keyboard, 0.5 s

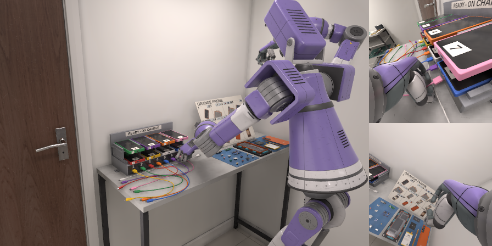R 432 97 1486, 0 100 0, -63 0 77, 11, tips 17 28 106, 17 66 108, 6 43 74, -10 40 66. L 0 568 1306, -20 94 28, 77 -3 64, 9, tips 16 -30 107, 17 -64 108, 7 -43 68, -10 -40 61. Base. Camera 1428, 0 27 96, 100 -1 0

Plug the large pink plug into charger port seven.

L> a2 w1 x8 thumb 1 -5 0 index 1 7 0 middle 0 -1 3 ring 0 0 3
